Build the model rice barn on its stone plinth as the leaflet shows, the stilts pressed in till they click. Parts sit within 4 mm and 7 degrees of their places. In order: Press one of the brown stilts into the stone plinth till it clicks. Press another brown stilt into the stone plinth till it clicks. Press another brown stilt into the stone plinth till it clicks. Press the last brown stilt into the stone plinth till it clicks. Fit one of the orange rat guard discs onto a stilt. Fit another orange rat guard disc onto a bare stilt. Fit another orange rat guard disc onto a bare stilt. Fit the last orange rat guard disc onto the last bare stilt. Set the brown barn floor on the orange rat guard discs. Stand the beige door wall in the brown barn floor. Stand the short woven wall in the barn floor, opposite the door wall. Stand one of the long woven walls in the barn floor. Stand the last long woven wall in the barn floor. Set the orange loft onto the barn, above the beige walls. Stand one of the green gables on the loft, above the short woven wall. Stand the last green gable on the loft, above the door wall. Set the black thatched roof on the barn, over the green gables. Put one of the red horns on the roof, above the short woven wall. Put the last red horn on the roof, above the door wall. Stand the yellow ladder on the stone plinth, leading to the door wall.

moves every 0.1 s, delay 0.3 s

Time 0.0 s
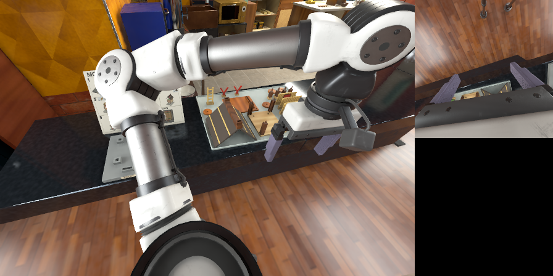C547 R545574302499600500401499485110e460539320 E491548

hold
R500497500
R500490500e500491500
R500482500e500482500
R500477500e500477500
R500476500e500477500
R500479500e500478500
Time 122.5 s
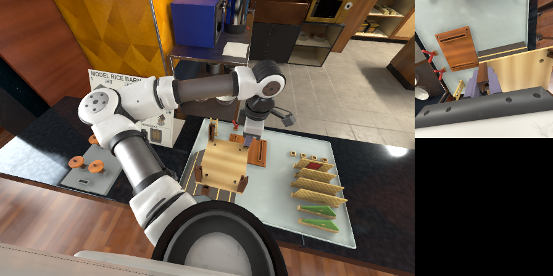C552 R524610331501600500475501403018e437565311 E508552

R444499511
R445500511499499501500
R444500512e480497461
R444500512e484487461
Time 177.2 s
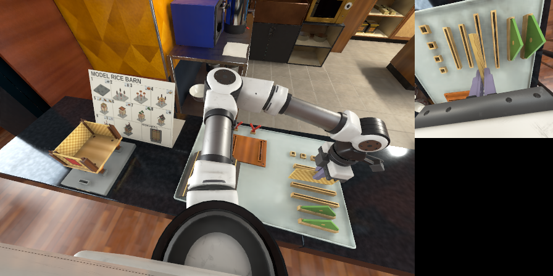C552 R587630310500600500486500401004e501561336 E508552

R451473510500489501500e447487487
R451475510500488501500
R450478510499488500500
R448481510499488500500
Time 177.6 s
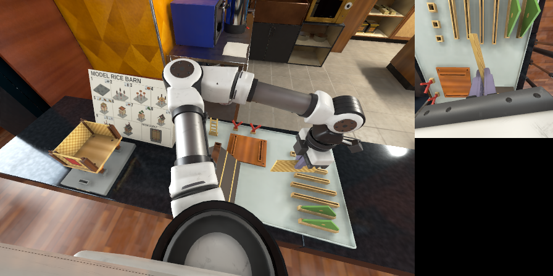C552 R566618314500600500502500400004e478556332 E508552

R446486510500488501500
R445490509500488501500
R445493510500488500500
R445494510500487500500
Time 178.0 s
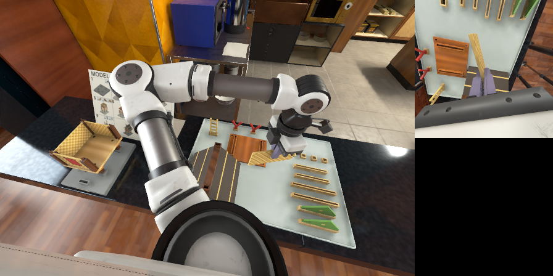C552 R544610318501600500520500402004e454553321 E508552

R445495509500487501500e455510457
R445496509500488501500e460511455
R445496510499488500500
R445496509499488500500
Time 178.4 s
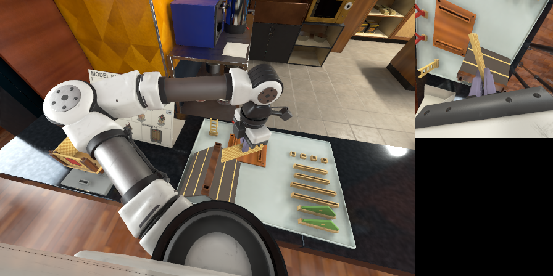C552 R520607322501600500538500408004e432556303 E508552

R444496509500488501500
R444495509501488501500
R445495508500488500500
R445496508500487500500e489491455
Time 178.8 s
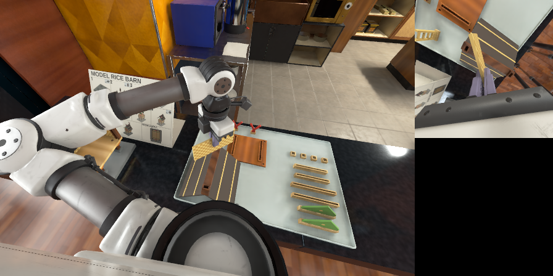C552 R496606325501600499554499416004e418560282 E508552

R444496508500487501500e492487457
R444495507500488501500e494494463
R445495507500488500500
R445496508500488501500
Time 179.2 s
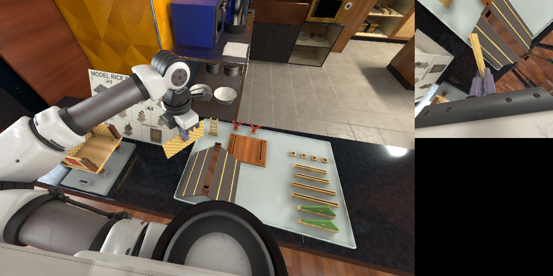C552 R473604329501600500569499427004e413559263 E508552

R444496507500488501500
R445495507500488501500e502486481
R445495507500487501500e503483483
R444495507501487501500e502491489
